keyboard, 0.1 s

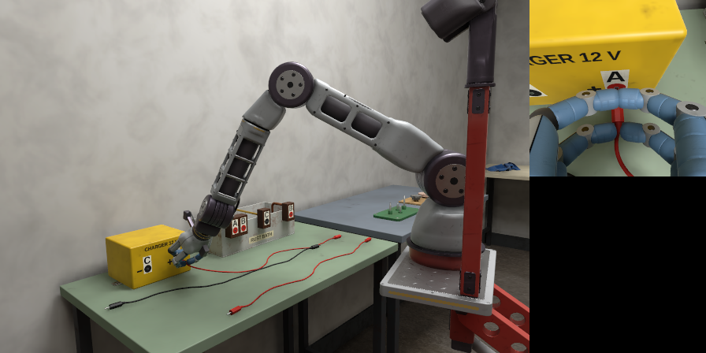R -259 423 1194, -50 69 52, 73 1 69, 0, tips 18 -4 130, 18 5 131, -18 9 131, -18 -9 131. Base. Camera 481, 0 15 99, 100 3 0

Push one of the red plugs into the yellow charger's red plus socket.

> a1 w1
